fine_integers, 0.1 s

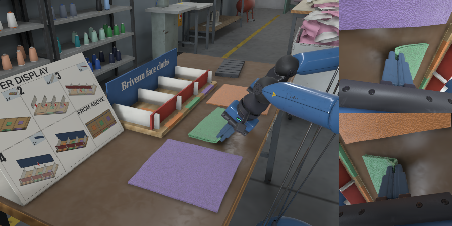R 328 -127 32, 55 3 -83, -83 5 -55, 4. L 343 91 32, 54 -11 -83, 83 -5 55, 4. Base. Camera 104 919 527, 41 -80 -44, -89 -46 -1
32786,-12658,3198,-18313,19148,-5181,391,34287,9109,3212,19340,17821,4681,401,0,0,0

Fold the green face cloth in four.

31465,-12585,2047,-18059,18862,-5546,2391,32904,9270,2056,19010,17508,5028,2401,8,5,0
